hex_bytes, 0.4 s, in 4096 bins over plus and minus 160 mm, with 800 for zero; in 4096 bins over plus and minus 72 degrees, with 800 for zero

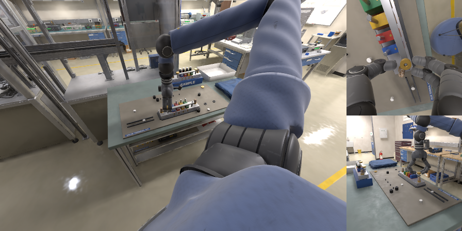R -36 498 588, 0 100 0, 2 0 -100, 33, tips 0 -28 159, 15 27 160, -15 27 160. Base. Head -48 44. Camera 586, 0 70 72, 100 0 0

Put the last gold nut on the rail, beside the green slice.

95E6616077FF80675FC3E800800800800800800800800800800800800800800
